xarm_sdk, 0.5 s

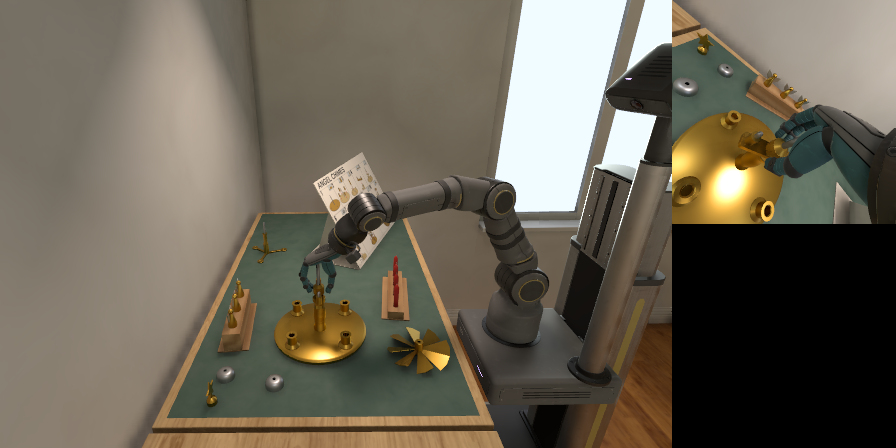R 576 111 929, -1 0 -100, 96 -27 -1, 29, tips 13 18 105, 21 60 105, 5 61 105. Base. Camera 533 860 1414, 0 -92 -40, -100 0 -1
arm.set_servo_cartesian([576.4, 111.2, 928.6, -179.4, 0.2, 74.2])
arm.set_gripper_position(311)
arm.move_thumb(12.6, 18.1, 104.5)
arm.move_index(20.6, 59.8, 105.1)
arm.move_middle(5.0, 60.5, 105.2)
base.move(0.0, 0.0, 0.0)

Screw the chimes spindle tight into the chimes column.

arm.set_servo_cartesian([577.4, 110.5, 929.8, -180.0, 0.1, 140.5])
arm.set_gripper_position(196)
arm.move_thumb(12.7, 25.3, 103.8)
arm.move_index(19.6, 56.8, 104.9)
arm.move_middle(5.0, 54.6, 105.1)
base.move(0.1, 0.1, 0.0)
